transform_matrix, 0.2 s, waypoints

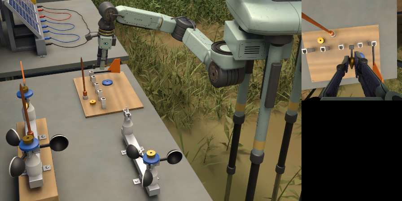R 727 -249 121, 17 -1 -98, 15 -99 3, 14. Base. Camera 587 1330 859, -4 -86 -51, -100 5 -1
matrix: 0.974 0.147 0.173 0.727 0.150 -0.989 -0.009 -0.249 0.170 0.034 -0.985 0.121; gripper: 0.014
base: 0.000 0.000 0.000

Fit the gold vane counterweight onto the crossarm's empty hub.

matrix: 0.971 0.009 0.240 0.717 0.025 -0.998 -0.060 -0.210 0.239 0.064 -0.969 0.139; gripper: 0.000
